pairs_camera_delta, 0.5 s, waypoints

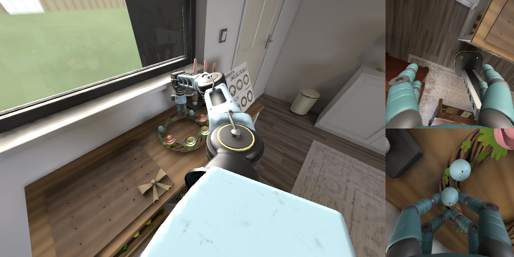R -72 -108 851, 0 70 71, 16 70 -69, 23, tips 18 -19 130, 19 20 130, -19 6 131, -19 -4 131. L -390 390 42, 0 70 71, 39 -65 65, 112, tips 19 66 131, 19 -66 131, -19 -66 131, -19 66 131. Base. Head -67 45. Camera 588, 0 -71 -71

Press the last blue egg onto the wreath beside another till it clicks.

R: position x=+0 y=-6 z=-3 rotation rx=-0.3 ry=-0.2 rz=+0.2 grip=-15 thumb thumb_x=+0 thumb_y=+25 thumb_z=-11 index index_x=+0 index_y=-36 index_z=-20 middle middle_x=+0 middle_y=-36 middle_z=-27 ring ring_x=+0 ring_y=+35 ring_z=-28 | L: position x=+0 y=-3 z=+2 rotation rx=-0.1 ry=-0.1 rz=+0.0 | base forward=+0 left=+0 turn_left=+0.0
